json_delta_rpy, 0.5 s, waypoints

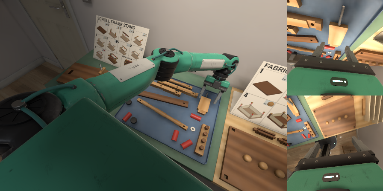R 462 -321 387, 0 0 -100, 0 -100 0, 110. L 663 9 66, -50 -6 -86, 14 -99 -1, 70. Base. Head 37 53. Camera 115 42 652, 48 36 -80, 60 -80 0

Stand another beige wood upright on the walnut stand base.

{"right": {"position": {"x": 0.2, "y": 0.1, "z": -0.1}, "rotation": {"roll": -0.1, "pitch": 0.0, "yaw": 0.0}}, "left": {"position": {"x": -1.3, "y": 0.3, "z": -43.4}}, "base": {"forward": 0.1, "left": 0.0, "turn_left": 0.0}, "head": {"pan": -0.1, "tilt": 0.0}}
